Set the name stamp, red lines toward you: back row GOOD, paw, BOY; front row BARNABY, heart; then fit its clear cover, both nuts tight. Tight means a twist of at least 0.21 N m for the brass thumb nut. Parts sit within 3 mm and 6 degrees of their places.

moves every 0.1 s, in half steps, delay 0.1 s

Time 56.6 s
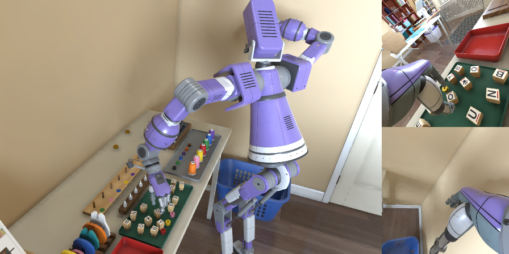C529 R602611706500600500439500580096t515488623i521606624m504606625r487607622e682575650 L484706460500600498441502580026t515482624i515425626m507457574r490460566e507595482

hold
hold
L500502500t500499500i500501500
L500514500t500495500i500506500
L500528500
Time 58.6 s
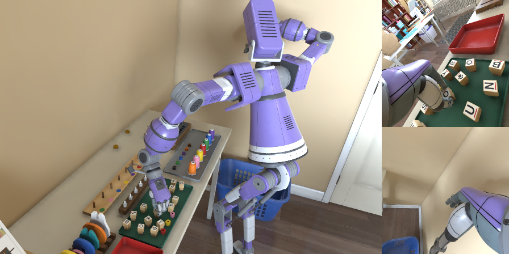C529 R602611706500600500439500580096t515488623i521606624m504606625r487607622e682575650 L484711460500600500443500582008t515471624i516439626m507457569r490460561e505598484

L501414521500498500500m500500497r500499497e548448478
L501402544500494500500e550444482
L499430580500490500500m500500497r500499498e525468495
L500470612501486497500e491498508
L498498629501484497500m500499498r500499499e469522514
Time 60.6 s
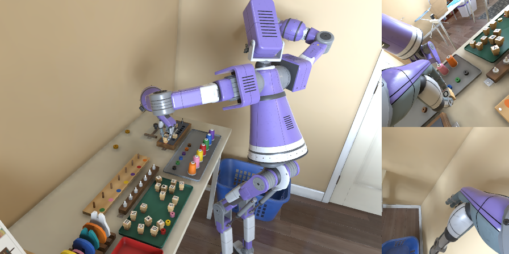C529 R602611706500600500439500580096t515488623i521606624m504606625r487607622e682575650 L482692572501600500411501546008t515471624i516439626m507455563r490458556e480621518

L499500627501484502500
L502500627502484499500
L500500609502486499500
L501502591501488502500
L499508561
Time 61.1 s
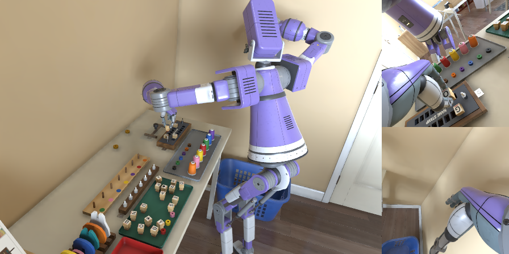C529 R602611706500600500439500580096t515488623i521606624m504606625r487607622e682575650 L482692603501600499406501534008t515471624i516439626m507455563r490458556e477630545

L500516535501496502500
L498530515
L498544504
L499550498
L501548497
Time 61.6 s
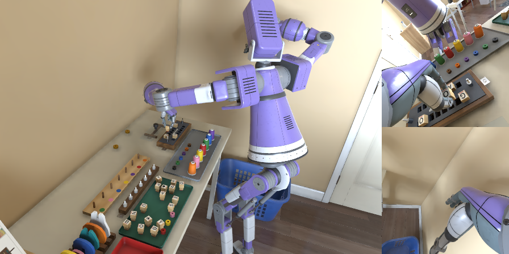C529 R602611706500600500439500580096t515488623i521606624m504606625r487607622e682575650 L482699610500600500405500531008t515471624i516439626m507455563r490458556e479633554

L502530499
hold
hold
hold
L498502501
L498504501500496500500
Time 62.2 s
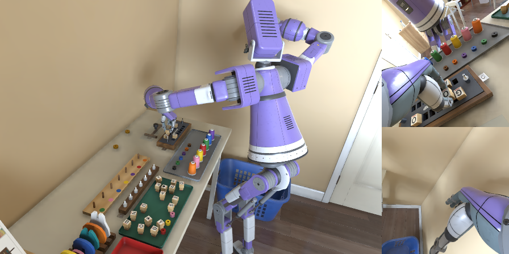C529 R602611706500600500439500580096t515488623i521606624m504606625r487607622e682575650 L482705609500600500405500532008t515471624i516439626m507455563r490458556e480636555

L500508500
L500508500
L500510500
L500510500
L500512500
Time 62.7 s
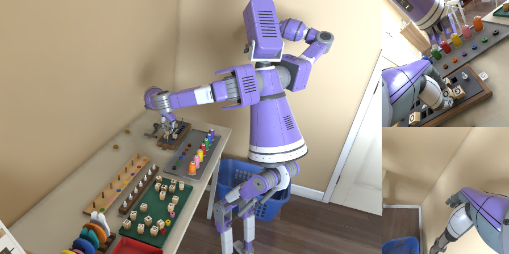C529 R602611706500600500439500580096t515488623i521606624m504606625r487607622e682575650 L482707610500600500405500530008t515471624i516439626m507455563r490458556e480637556

L500512500
L500510500
L500510500
L500510500
L500510500
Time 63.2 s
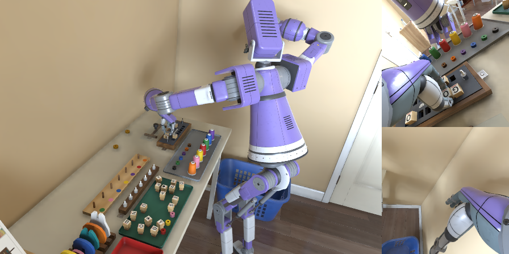C529 R602611706500600500439500580096t515488623i521606624m504606625r487607622e682575650 L482709610500600500405500530008t515471624i516439626m507455563r490458556e481638556

L500508500t503483495m500499499r500499499
hold
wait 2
Lt501491498i501509497
Lt499500500i500501500
L500500500500498500500t500501500i500499500
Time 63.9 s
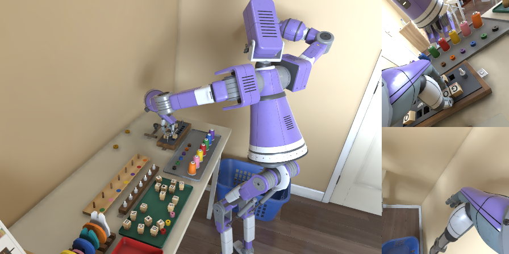C529 R602611706500600500439500580096t515488623i521606624m504606625r487607622e682575650 L482711610500600500405500530009t516471624i516439626m507454562r490457555e481639557

Lt500501500i500498500
L498500501t500502500i500498500
L497496502t501503500i500498500
L497486502t500508500i500490500m500500503r500502504
L496470498500502500500t500509500i500488499m500502507r500503506
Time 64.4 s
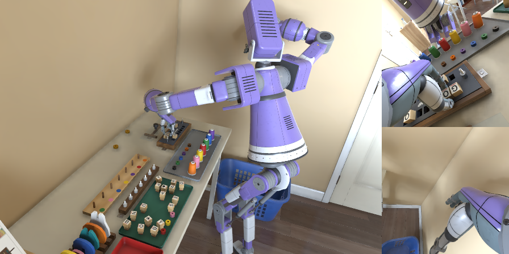C529 R602611706500600500439500580096t515488623i521606624m504606625r487607622e682575650 L482710610500600500404500529014t516475624i516435626m507454562r490457555e481639557

L495442480500506500500t499506500i499491500m499500507r500502508
L492424456500514500500t500502500m499500506
L485442416500524500500m500501505r500500504
L483478386500534500500m500501504
L480500370499538498500r500500502
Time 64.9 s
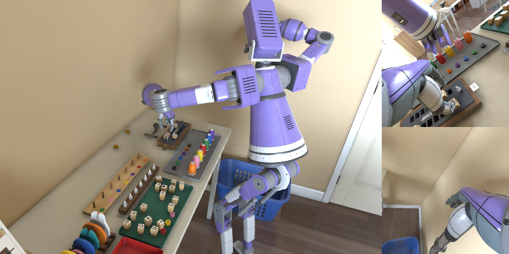C529 R602611706500600500439500580096t515488623i521606624m504606625r487607622e682575650 L479697597499600500409499541026t515482624i515424626m506456572r490460565e478632547

L480502370499540498500
L479502368499540498500m500500501
L482500373499538498500
L480500370498538501500
L479500368498540501500
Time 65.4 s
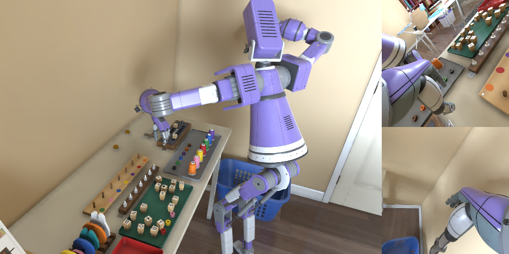C529 R602611706500600500439500580096t515488623i521606624m504606625r487607622e682575650 L475697564500600501429500570026t515481624i515424626m506457574r490460566e479625522

L480500370499540498500
L480500370499540498500
L482500373500538500500
L480500370498538501500
L480500372498538501500e548448436
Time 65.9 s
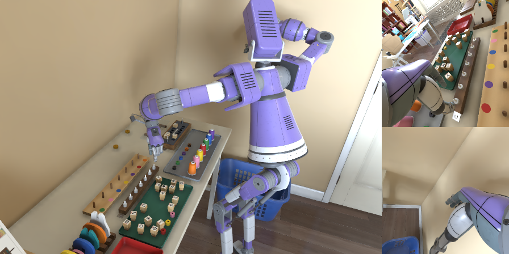C529 R602611706500600500439500580096t515488623i521606624m504606625r487607622e682575650 L470697529500600501458500591026t515481624i515424626m506457574r490460566e488612501

L481500371500538500500
L481500371500538500500
L481498371500540500500
L479500368498540501500
L480500370498540501500e545458471
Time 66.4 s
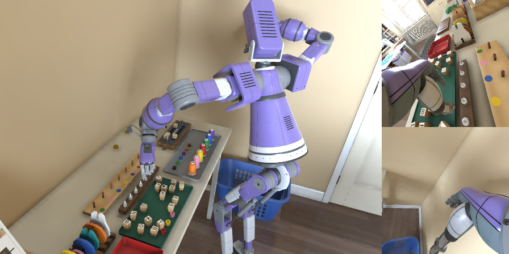C529 R602611706500600500439500580096t515488623i521606624m504606625r487607622e682576650 L465697496500600501491499600026t515481624i515424626m506457574r490460566e501598487

L479500368500540500500
L481498374500538500500
L481498371500538500500
L481502374501538502500e521492488
L482512387499534503500e509506492
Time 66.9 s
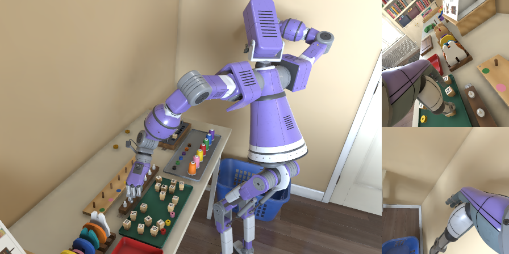C529 R602611706500600500439500580096t515488623i521606624m504606625r487607622e682575650 L460697462501600500526499596026t515481624i515424626m506457574r490460566e510589482

L485524409499528503500e493524497
L489540439500518500500e482538501
L493544465500510500500e479542503
L495530487
L496512498
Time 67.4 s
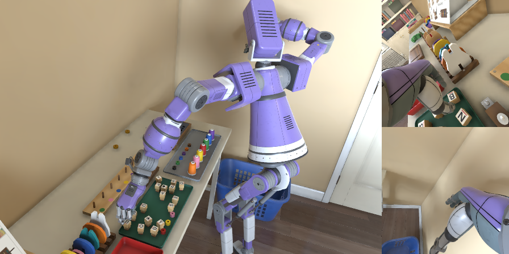C529 R602611706500600500439500580096t515488623i521606624m504606625r487607622e682575650 L457705444501600500544499590026t515481624i515424626m506457574r490460566e508595482

hold
hold
hold
hold
L500514500t500495500i501507500
L501528502
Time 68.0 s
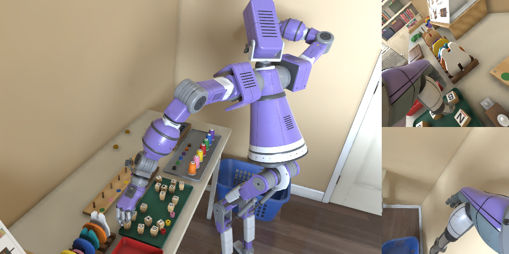C529 R602611706500600500439500580096t515488623i521606624m504606625r487607622e682575650 L457706444500600500544500590026t515481624i515424626m506457574r490460566e507596482

L501532502t500495500i500507500
L500526500t500496500i500507499
L499514498t500496500i500507500
Lt499496500i500506500
Lt499496500i500505500
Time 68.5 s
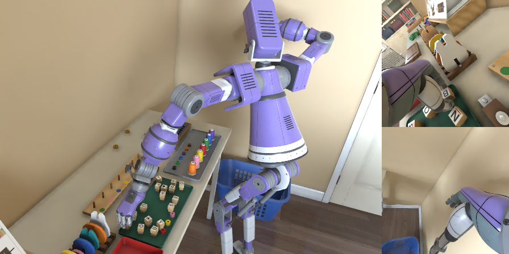C529 R602611706500600500439500580096t515488623i521606624m504606625r487607622e682575650 L457712444500600500544500590014t515475624i516435626m506457574r490460566e504601483

Lt500495500i501507500
Lt501497499i501505499
Lt501491497i501510496m500500498r500500498
Lt501484495i502516493m500500497r500500497
Lt502482495i503516494m500500497
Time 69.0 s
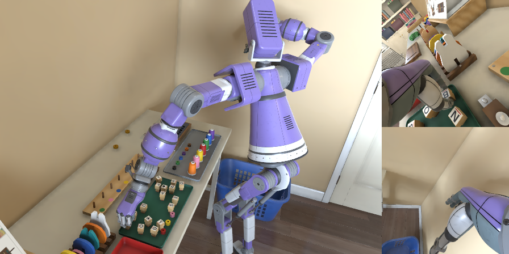C529 R602611706500600500439500580096t515488623i521606624m504606625r487607622e682575650 L457712444500600500544500590009t515473624i516440626m506456574r490460566e504601483

Lt502482495m500500497r500500497
Lm500500497r500500497
L500496500i502516494m500500497
L500474500m500500497r500499497
L502444503
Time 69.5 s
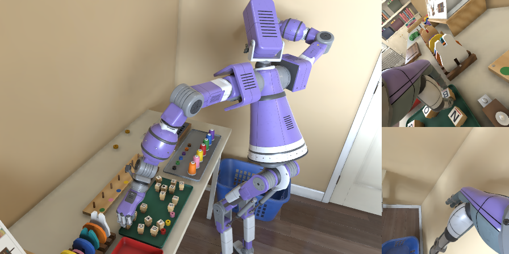C529 R602611706500600500439500580096t515488623i521606624m504606625r487607622e682575650 L457712444500600500544500590008t515471624i517440625m506456569r490459561e504601483

L505414520500496500500m500500497r500499497
L510402543500490500500e549420489
L513428581500480500500m500500497r500499498
L520470611500472500500
L523498628502468499500
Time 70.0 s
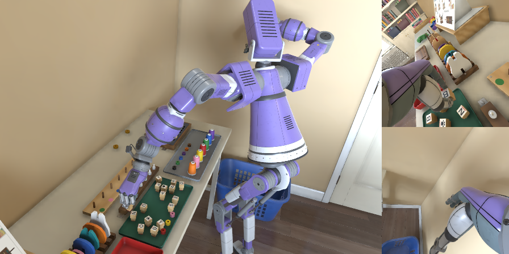C529 R602611706500600500439500580096t515488623i521606624m504606625r487607622e682575650 L459693452500600499537500593008t515471624i517440625m506456565r490458557e513585481

L523504628502466499500m500499498r500499499
L524504630502466499500e473526509
L524502630500466500500e467536511
L523502628500466500500e459540517
L522504631502466499500e452548524
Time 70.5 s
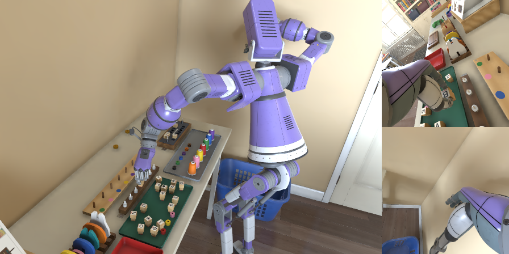C529 R602611706500600500439500580096t515488623i521606624m504606625r487607622e682575650 L464692485500600500508501600009t515471624i517440625m506455562r490457556e508588484

L522504631502466499500e449556531
L523502628502466499500e449560535
L524502626500468500500
L522500627500468500500
L521500629502466499500
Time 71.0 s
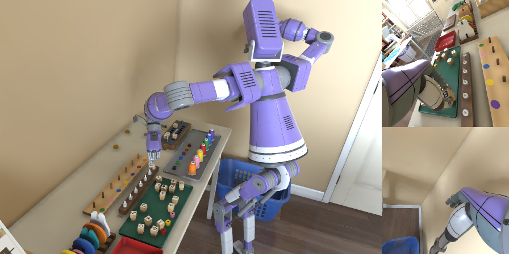C529 R602611706500600500439500580096t515488623i521606624m504606625r487607622e682575650 L470692518500600500478500598009t515471624i517440625m506455562r490457556e495602492

L522502627502466499500
L524502626500468500500t504483495
L524500626500468500500
L523500628500466500500
L523500628502466499500e472546594
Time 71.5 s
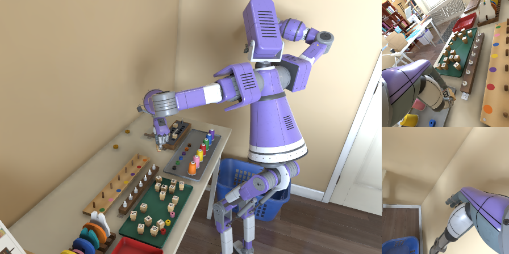C529 R602611706500600500439500580096t515488623i521606624m504606625r487607622e682575650 L476692551500600500451500587009t517471624i517440625m506455562r490457556e483619510

L523502628502466499500e479540597
L521500625500466500500t501483495e486534597
L523502624500468500500
L524500626501468502500
L524500626503468501500
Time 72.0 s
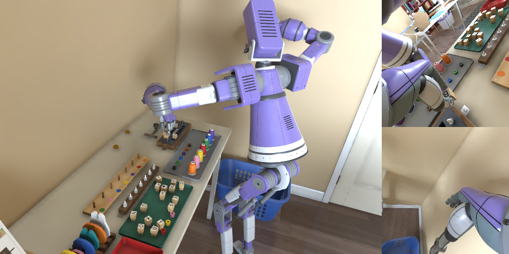C529 R602611706500600500439500580096t515488623i521606624m504606625r487607622e682575650 L482692585500600499427501568009t517471624i517440625m506455562r490457556e478630536

L523500624503468501500
L523500628503466501500
L523500624500466500500
L519500610500472500500
L517502590501478502500
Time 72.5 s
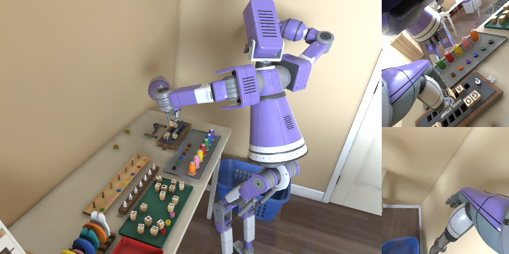C529 R602611706500600500439500580096t515488623i521606624m504606625r487607622e682575650 L488692617500600499410501544009t517471624i517440625m506455562r490457556e481635562

L510508559503484501500
L503516533503490501500
L500532516
L501544506
L500550500
